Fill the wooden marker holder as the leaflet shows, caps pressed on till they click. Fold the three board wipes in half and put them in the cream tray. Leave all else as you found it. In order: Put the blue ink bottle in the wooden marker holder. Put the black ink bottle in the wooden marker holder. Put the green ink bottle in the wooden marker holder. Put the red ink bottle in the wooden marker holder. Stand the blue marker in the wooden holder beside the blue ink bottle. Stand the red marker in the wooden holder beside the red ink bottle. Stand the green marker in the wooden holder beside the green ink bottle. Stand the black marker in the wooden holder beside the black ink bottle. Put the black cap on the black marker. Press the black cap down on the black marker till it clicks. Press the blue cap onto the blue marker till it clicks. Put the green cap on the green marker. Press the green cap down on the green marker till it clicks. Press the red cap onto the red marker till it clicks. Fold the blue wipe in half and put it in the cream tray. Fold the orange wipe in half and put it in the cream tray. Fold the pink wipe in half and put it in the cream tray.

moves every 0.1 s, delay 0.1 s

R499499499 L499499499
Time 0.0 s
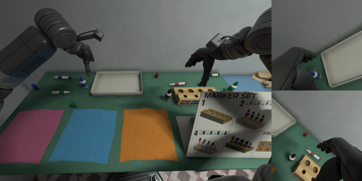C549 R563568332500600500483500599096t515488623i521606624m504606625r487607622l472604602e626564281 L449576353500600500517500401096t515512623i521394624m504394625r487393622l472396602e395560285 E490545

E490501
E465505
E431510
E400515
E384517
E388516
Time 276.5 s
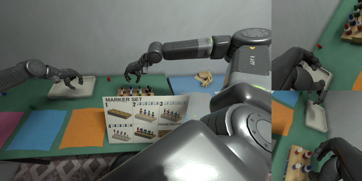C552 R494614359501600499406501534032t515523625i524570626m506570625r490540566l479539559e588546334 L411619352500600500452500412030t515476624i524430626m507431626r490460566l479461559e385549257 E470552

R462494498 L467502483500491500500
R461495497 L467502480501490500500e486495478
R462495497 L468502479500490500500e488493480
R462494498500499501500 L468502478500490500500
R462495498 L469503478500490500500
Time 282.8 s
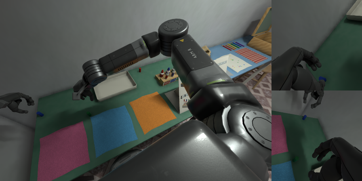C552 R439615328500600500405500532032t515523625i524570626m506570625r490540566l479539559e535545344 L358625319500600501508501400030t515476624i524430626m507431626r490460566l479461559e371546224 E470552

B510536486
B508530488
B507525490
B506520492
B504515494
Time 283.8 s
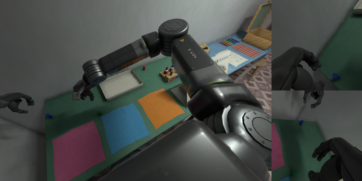C552 R439615327500600500405500532032t515523625i524570626m506570625r490540566l479539559e535545344 L358625319500600500508500400030t515476624i524430626m507431626r490460566l479461559e371546224 E470552

hold
hold
E507500
E529500
E561500
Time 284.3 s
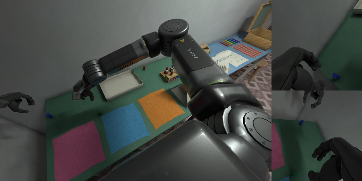C552 R441615329500600500406500535032t515523625i524570626m506570625r490540566l479539559e538545343 L361625323501600501505500400030t515476624i524430626m507431626r490460566l479461559e371546228 E472552

E589500
E601500
E591500
E562500
hold
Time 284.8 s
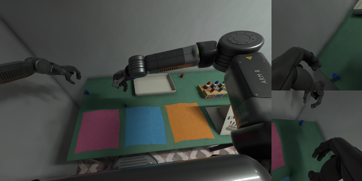C552 R490615345500600500431500572032t515523625i524570626m506570625r490540566l479539559e583545316 L414625375501600500461501408030t515476624i524430626m507431626r490460566l479461559e382546285 E498552

hold
hold
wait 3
R501501499i500501500m501501500 L502500499t500501501i500499500m500498500
R502504499 L502502500
R502509499 L502506501t500501500
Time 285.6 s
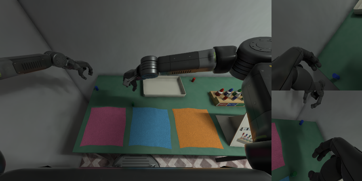C552 R495615346500600500434500575032t515523625i524570626m506570625r490540566l479539559e586546312 L421625379501600500457501410032t515477624i524430626m507430626r490460566l479461559e384546290 E500552

R502513500 L502509501
R502517500 L502513501
R502519500 L502515502
R502521500 L502515503
R502521500 L503515503
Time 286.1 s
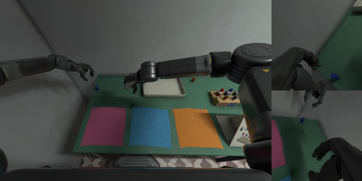C552 R495623346500600500434500575033t515523625i524571626m507571625r490540566l479539559e586552313 L421631380501600500457500410033t515477624i524430626m507429626r490460566l479461559e386550293 E500552

R503521500 L502515503
R503520500e498513500 L503515502
R502520500e498512500 L503515502500501501500
R502520500e497513500 L503515503
R502521500e497512500 L502516503
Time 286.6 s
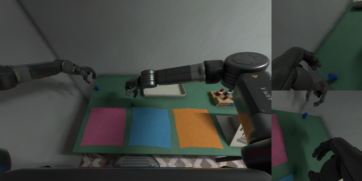C552 R496634347500600500434500575033t515523625i524571626m507571625r490540566l479539559e585559313 L422639382500600500457500410033t515477624i524430626m507429626r490460566l479461559e389556296 E500552

R503521500 L502516503
R502521500 L502515502
R502521500 L502515502
R502521500 L502516501
R502520499 L502516501
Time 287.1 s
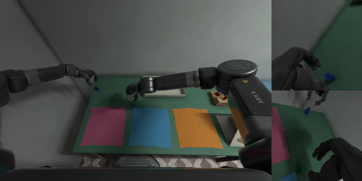C552 R497644347500600500434501575033t515523625i524571626m507571625r490540566l479539559e584565312 L423648384500600500456500410033t515477624i524430626m507429626r490460566l479461559e392562298 E500552

R502521499 L501516500
R501521499 L501516500
R501521499 L502515499e507511503
R501520499 L501516498e507511503
R501518500 L501514499
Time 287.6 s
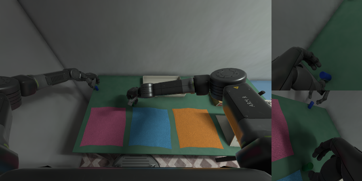C552 R497655347500600500434500575033t515523625i524571626m507571625r490540566l479539559e582573311 L423656384500600500456500410033t515477624i524430626m507429626r490460566l479461559e395568299 E500552

R501516499e494510499 L501513499
R501511499e496506499 L501508499
R501507498e498504499 L501504499
Re499503499 L501501499
hold
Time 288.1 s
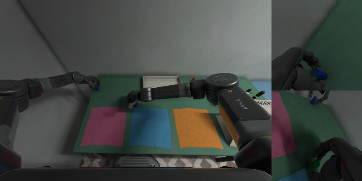C552 R497662347500600500434501575033t515523625i524571626m507571625r490540566l479539559e581576310 L423662384500600500457500410033t515477624i524430626m507429626r490460566l479461559e397572299 E500552

hold
L501498499
hold
Rt500506500i500493500m500495500 Lt500496500i500507499m500506499
hold
Ri500493500m500495500 Lt500496501i500507500m500506500
Rt500505500i500493500m500495500 Lt500496500i500505500m500505500
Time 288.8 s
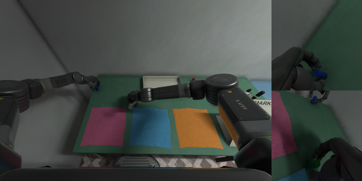C552 R497662347500600500434500575023t515528625i524565626m507567625r490540566l479539559e581577310 L423662384500600500456500410024t515474624i524435625m507434625r490460566l479461559e397572299 E500552

Rt500504500i500493500m500495500 Lt500496500i500504500m500504500
Rt500504500i500493499m500495500 Lt500495500i500506500m500505500
Rt500505500i500492499m500495500 Lt500496500i500505500m500505500
Rt500502499i500497499m500499499 Lt500496500i500505500m500505500
Rt501508497i499496498m499497498r500500499 Lt500497499i499502499m500501499
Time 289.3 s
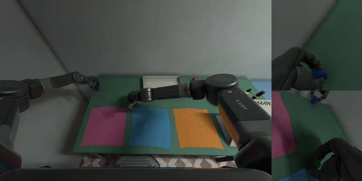C552 R497662347500600500434500575013t515531625i525557626m507561626r490540566l479539559e581576310 L423662384500600500457500410014t515470625i524442626m507440626r490460566l479461559e397572299 E500552

Rt502515495i498495497m499495497r500500497l500500498 Lt501490497i499504498m499503498r500499498l500499499
Rt502518494i498493497m499493497 Lt501484495i498506497m499505497r500500497l501500497
Rr500500497l501500497 Lt501483495i498507497m499507497l501499497
Rt502515495i498492497r500500497l501501497 Li498508497r500500497
Li499509497r500500497l501500498
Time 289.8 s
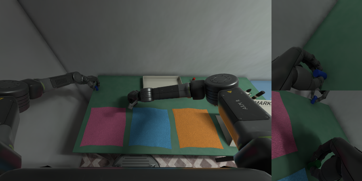C552 R497662347500600500434500575011t515533624i524557625m506561625r490540563l479539557e581576310 L423662384500600500457500410011t515467624i523442625m506440625r491460563l479461557e397572299 E500552

Rr500500497l500500498 Li499509497m500507497l500500498
Rr500500497l500500498 Lr500500497l500500498
hold
Rr500501498l500501498 Lr500500497l500499498
R501496499 L501495499
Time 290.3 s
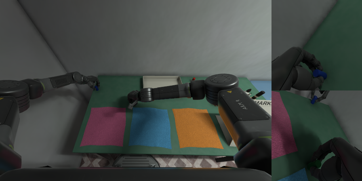C552 R497662347500600500434500575011t515533624i524557625m506561625r490540559l479540553e581577310 L423662384500600500457500410011t515467624i524442625m506441625r491460559l479460554e397572299 E500552

R501492499 L501490499
R501485500t501515495r499501499l500501499 L501481499t502486495r499499499l500499498
R501479500 L501474498
R502473499e505481504 L502467498
R503470500500499500500r500501499l500501499e506478504 L503465497500501500500r500498499
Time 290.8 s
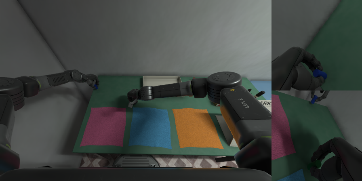C552 R497656347500600500434500575011t514533624i524557625m506561625r490541557l478541552e582572311 L423654384500600500457500410011t515467624i524442625m506441625r490459557l478459551e394565298 E500552

R505470503500498500500e507477503 L507466496
R507472505500497500500e508475502 L512469493500502500500
R511474508500495500500e509474501 L519473491500502500500
R514477511500494500500e509474500 L524477488499503500500
R517478514500492500500e507473500 L529480486499504500500
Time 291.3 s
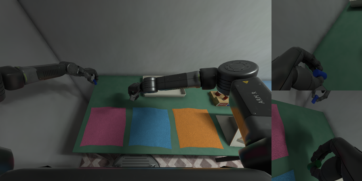C552 R500642350500600500430500572011t514533624i524557625m506561625r490542556l478542551e587560312 L428640382500600501454500411011t515467624i524442625m506441625r490458556l478459551e391553297 E500552

R519480515500492500500e507473499 L531482485500505500500e500487500
R520481516500491500500 L532484484500505500500e500491499
R520481517500491500500 L532484484500505500500e498497498
R520481517500491500500 L533484484500504500500
R520480518500491501500 L532483484500504500500
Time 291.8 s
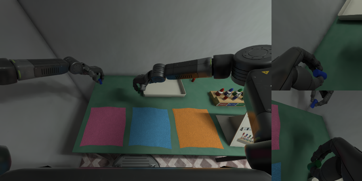C552 R509633358500600500421500561011t514533624i524557625m506561625r490542556l478542551e590548311 L443632375500600500447500415011t515467624i524442625m506441625r490458556l478459551e390548297 E500552

R520482517500491500500 L533484484500505500500
R520481517500490500500 L533484484499505500500
R520481516500490500500 L533483484500505500500
R520482516500490500500 L532483483500504500500
R520481516500491500500 L532483484500505499500e510489507
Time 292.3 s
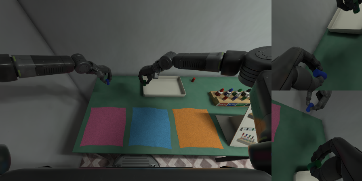C552 R518624367500600500412500548011t514533624i524557625m506561625r490542556l478542551e595551308 L458625367500600500441500419011t515467624i524442625m506441625r490458556l478459551e392544298 E500552

R519481516500491500500 L531484484499505500500
R520481517500490500500 L531484484500505500500
R519482517500490500500 L531485484500504500500
R517483515501491500500 L529486485500504500500
R515485512501493500500 L525487487500503500500
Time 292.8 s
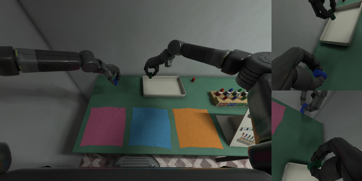C552 R527616376500600500406500533011t514533624i524557625m506561625r490542556l478542551e595554308 L473617360500600500435500424011t515467624i524442625m506441625r490458556l478459551e397539301 E500552

R511489508500495500500 L518490490500503500500
R507492505500497500500 L511494493
R503496502 L505497496
Re498497501 L502498498
Lt503486496i497509497r500499499
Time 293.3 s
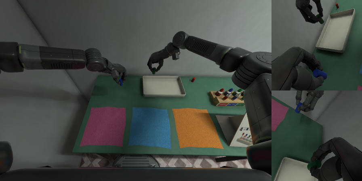C552 R531612379499600500404499527011t514533624i524557625m506561625r490542556l478542551e593554309 L480614357500600500433500426011t515467624i524442625m506441625r490458556l478459551e399538302 E500552

hold
hold
hold
hold
R499498499 L499499499
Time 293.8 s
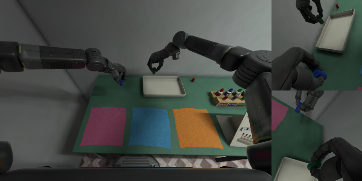C552 R532612379500600500404499527011t514533624i524557625m506561625r490542556l478542551e593553309 L480614357500600500433500426011t516468624i523442625m506441625r490457556l478459551e399538302 E500552

Rm500492497r500501499
hold
hold
hold
R500499499500499500500 B501497499
B502491497
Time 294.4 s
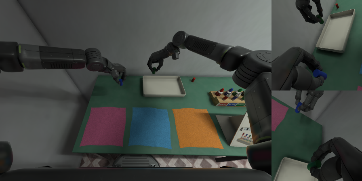C552 R531612380500600500404500527011t514533624i524557625m506561625r490543556l478542551e594553309 L479614357500600500433500426011t516468624i523442625m506441625r490457556l478459551e399538303 E500552

Lt501486495 B502483494
B503476491
L505499499 B505470489
B506464486
B506458485
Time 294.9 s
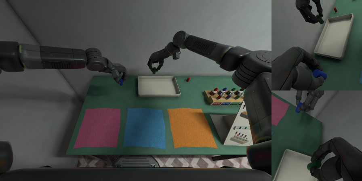C552 R532612380500600500404500526011t514533624i524557625m506561625r490543556l478542551e594553309 L480614357500600500433500426011t515468624i523442625m506441625r490457556l478459551e400538303 E500552

B507452483
B508448481
B509444479
B509440478
B509436476
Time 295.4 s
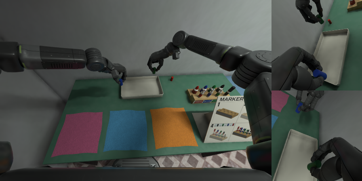C552 R532612380500600500403500526011t514533624i524557625m506561625r490543556l478542551e598553309 L480614357500600500433500426011t515468624i523442625m506441625r490457556l478459551e404538304 E500552

B509435476
B510432475
Lt500486496i499509497 B510431475
B510431474
B510433475
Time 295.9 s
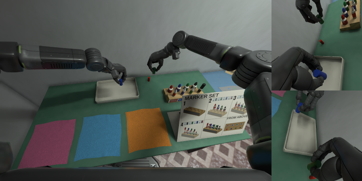C552 R531612379500600500403500526011t514533624i524557625m506561625r490543556l478542551e598553309 L479614357500600500433500426011t514468624i523442625m506441625r490457556l478459551e403538304 E500552

B510433476
B510435476
B509437477
B508440478
Lt503485496 B508444480
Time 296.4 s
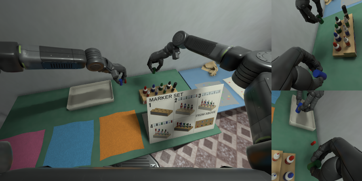C552 R531612379499600500403499526011t514533624i524557625m506561625r490543556l478542551e597553308 L479614357500600500433500426011t513468624i524443625m506441625r490457556l478459551e402538303 E500552

B508449481
B507454483
B506460485
B506466487
B505472489
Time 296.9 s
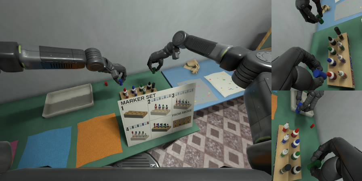C552 R531612379499600500403499526011t514533624i524557625m506561625r490543556l478542551e594553309 L479614357500600500433500426011t514468624i524443625m506441625r490457556l478459551e400538303 E500552

B503478492
Rt502514496i499492498m500491496 B502485495
B501492497
hold
hold
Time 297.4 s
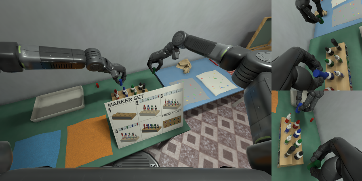C552 R531612379499600500403499526011t514533624i524556626m507561625r490543556l478542551e592553309 L479614357500600500433500426011t514468624i524443625m506441625r490457556l478459551e398538302 E500552

hold
hold
hold
L502500499
L502501499
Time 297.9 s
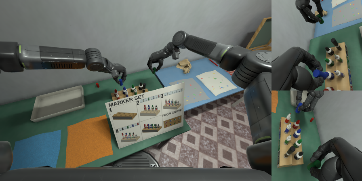C552 R531612380500600500403500526011t514532624i524556626m507561625r490543556l478542551e593553309 L479614357500600500433500426011t514468624i524443625m506441625r490457556l478459551e399538302 E500552

L504503498
L506504498500500499500
L508506498
L508507498500500499500
L509508498500500499500
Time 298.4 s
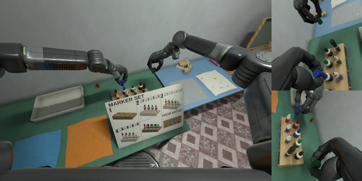C552 R531612380500600500403500526011t514532624i524556626m507561625r490543556l478542551e593553309 L482616357501600500433500426011t514468624i524443625m506441625r490457556l478459551e400539304 E500552

L509508498
L508508498499500499500
Rt503516495 L507508498
L505509499500500499500
L503510499
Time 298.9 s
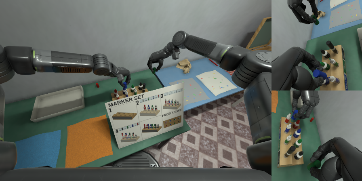C552 R531612380500600500403500526011t515533624i524556626m507561625r490543556l478542551e593553309 L486621356502600499433500426011t514468624i524443625m506441625r490457556l478459551e403543306 E500552

L501510499
L500509498
L500506498t504485495i498509496
L500503499
L500501499
